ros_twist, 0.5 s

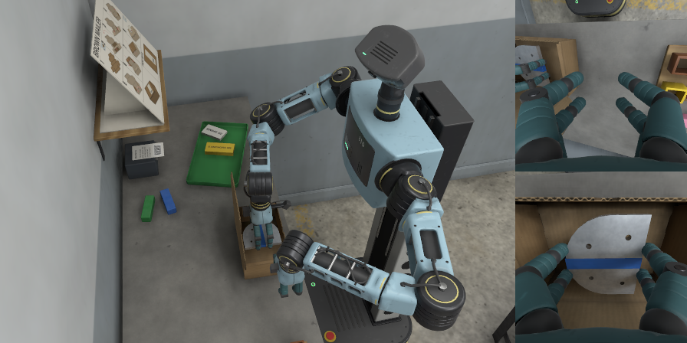R 400 23 74, -1 -1 -100, 2 100 -1, 84, tips 19 -45 131, 19 55 132, -19 55 131, -19 -46 131. L 381 260 172, 0 -26 -97, 2 96 -26, 40, tips 19 27 131, 19 -28 131, -19 -28 131, -19 28 131. Base. Camera 575 890 1249, -13 -69 -72, -98 20 -1

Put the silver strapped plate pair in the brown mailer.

right_twist: {linear: {x: 0.001, y: 0.002, z: -0.082}, angular: {x: 0.00, y: 0.00, z: 0.00}}
right_gripper: {position: 0.069}
right_thumb: {thumb_x: 0.000, thumb_y: 0.000, thumb_z: 0.000}
right_index: {index_x: 0.000, index_y: 0.000, index_z: 0.000}
right_middle: {middle_x: 0.000, middle_y: 0.000, middle_z: 0.000}
right_ring: {ring_x: 0.000, ring_y: 0.000, ring_z: 0.000}
left_twist: {linear: {x: 0.000, y: -0.001, z: 0.000}, angular: {x: 0.00, y: 0.00, z: 0.00}}
left_gripper: {position: 0.040}
left_thumb: {thumb_x: 0.000, thumb_y: 0.000, thumb_z: 0.000}
left_index: {index_x: 0.000, index_y: 0.000, index_z: 0.000}
left_middle: {middle_x: 0.000, middle_y: 0.000, middle_z: 0.000}
left_ring: {ring_x: 0.000, ring_y: 0.000, ring_z: 0.000}
cmd_vel: {linear: {x: 0.000, y: 0.000}, angular: {z: 0.000}}
